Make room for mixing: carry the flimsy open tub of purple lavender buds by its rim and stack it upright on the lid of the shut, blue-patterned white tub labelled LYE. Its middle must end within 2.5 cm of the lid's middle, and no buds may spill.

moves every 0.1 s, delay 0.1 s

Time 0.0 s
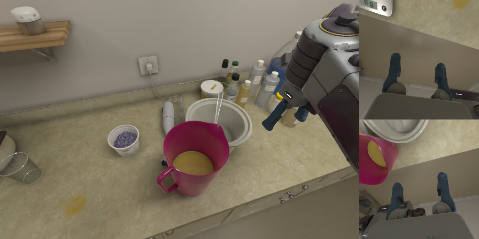C548 R558568312500600500596500530072e551535251 L397591239500600500596500529072e450533215

hold
B502502504
B506508516
B511517533
B517526548
B521533560
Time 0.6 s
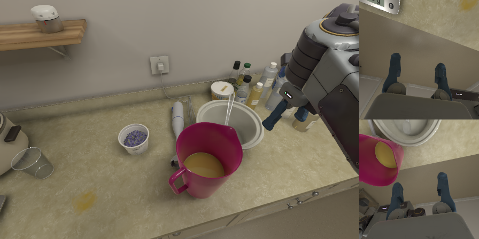C548 R558568312500600500596500530072e551535251 L397591239500600500596500529072e450533215

B524538569
B524540574
B524540574
B523537569
B521533561
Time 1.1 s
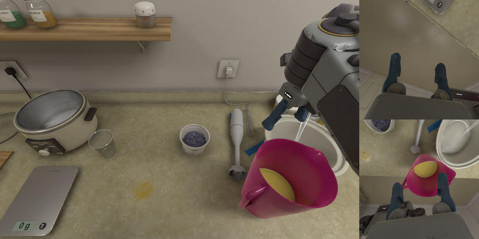C548 R558568312500600500596500530072e551535251 L396591239500600500596500529072e451533215

B517526550
B512519535
B506510519
hold
hold
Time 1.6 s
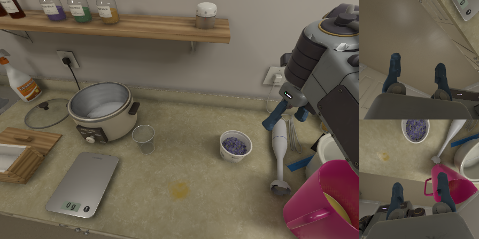C548 R558568311500600500596500530072e551535251 L397591239500600500596500529072e450533215

hold
hold
hold
hold
R497507503500500499491
R493515508501499498483
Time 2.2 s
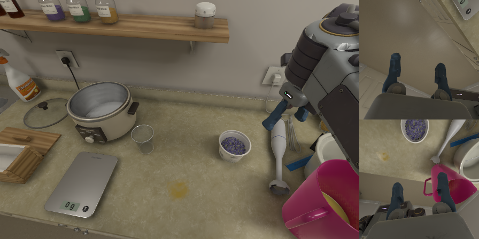C548 R558568312500600500596500530072e551535251 L397591239500600500596500529072e451533215

R486529516501499497500
R479541522501498497474
R474551527501498496500
R472556529502498496478
R471558531502498496500
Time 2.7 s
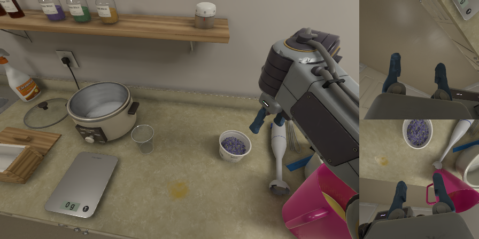C548 R552581319504600501595496531046e551540258 L397591239500600500596500529072e451533215

R471559531502497496488
R473561530503497496500
R475563528503497495500
R481562524503498496500e492535526
R487559520502498496500
